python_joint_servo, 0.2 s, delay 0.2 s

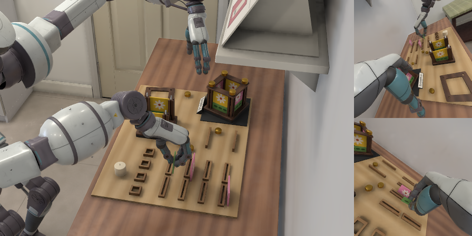R joints 138 27 -92 99 71 -66 54, 812 79 92, 4 3 -100, 91 40 5, 0, tips 22 48 152, 33 66 155, 9 67 154. L joints 24 103 24 98 125 -68 -33, 652 513 167, 0 -2 -100, -72 70 -1, 119, tips 21 14 152, 30 -130 154, 6 -130 154. Torso joints 284. Base. Camera 1351 -858 1114, -39 68 -62, 87 49 0
right.servo_j([2.410, 0.480, -1.600, 1.720, 1.232, -1.145, 0.940])
right.gripper.move(0.000)
right.move_thumb(0.022, 0.048, 0.152)
right.move_index(0.033, 0.066, 0.155)
right.move_middle(0.009, 0.067, 0.154)
left.servo_j([0.418, 1.790, 0.427, 1.703, 2.174, -1.195, -0.580])
left.gripper.move(0.119)
left.move_thumb(0.021, 0.014, 0.152)
left.move_index(0.030, -0.130, 0.154)
left.move_middle(0.006, -0.130, 0.154)
torso.move(0.284)
base.move(0.000, 0.000, 0.000)

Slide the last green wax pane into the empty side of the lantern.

right.servo_j([2.473, 0.352, -1.577, 1.749, 1.234, -1.252, 1.114])
right.move_thumb(0.024, 0.062, 0.147)
right.move_index(0.032, 0.058, 0.152)
right.move_middle(0.008, 0.061, 0.151)
left.servo_j([0.422, 1.789, 0.429, 1.703, 2.175, -1.198, -0.579])
torso.move(0.283)
